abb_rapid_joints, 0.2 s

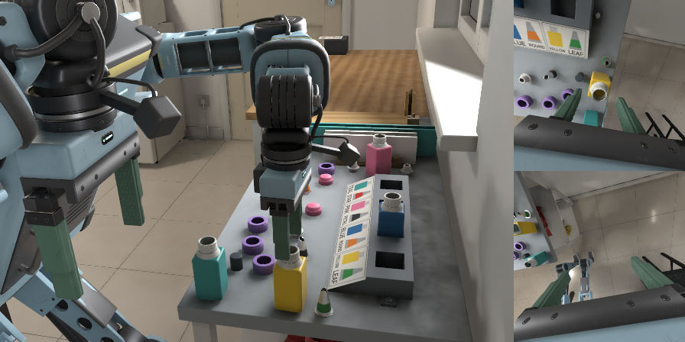R joints 134 72 -72 131 116 -110 65, 340 -314 271, 0 0 -100, 0 -100 0, 110. L joints 125 8 -94 92 95 -86 80, 462 -39 119, 0 -1 -100, -8 -100 1, 62. Torso joints 368. Base. Camera 581 -666 515, -23 88 -41, 97 23 -5
T_ROB_R: MoveAbsJ [134.4,71.9,-71.9,131.3,115.7,-110.2,64.9], vmax, fine, tool0;
T_ROB_R: g_MoveTo 110.0;
T_ROB_L: MoveAbsJ [124.7,7.5,-94.1,92.4,94.9,-85.6,80.2], vmax, fine, tool0;
T_ROB_L: g_MoveTo 62.2;
Set_torso [367.9];
Set_base [0.0,0.0,0.0];

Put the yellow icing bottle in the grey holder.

T_ROB_L: MoveAbsJ [124.5,7.5,-94.3,92.4,94.7,-85.4,80.1], vmax, fine, tool0;
